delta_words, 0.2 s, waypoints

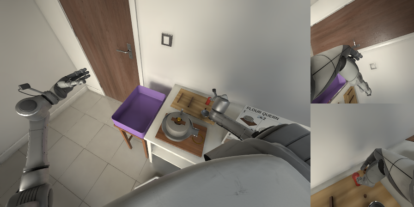R 441 692 585, -17 76 63, 96 0 27, 14, tips 15 29 134, 16 72 135, 7 47 80, -11 44 71. L -341 370 454, 90 -17 40, 34 -29 -90, 104, tips 9 10 133, 25 -112 135, 7 -113 135, -11 -113 131. Camera 815, 0 79 61, 100 0 0

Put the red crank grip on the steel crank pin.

R right 2 down 19 away 9 cw 4 close 1t500500500i500499499m500499499r500500500 L right 0 ccw 1
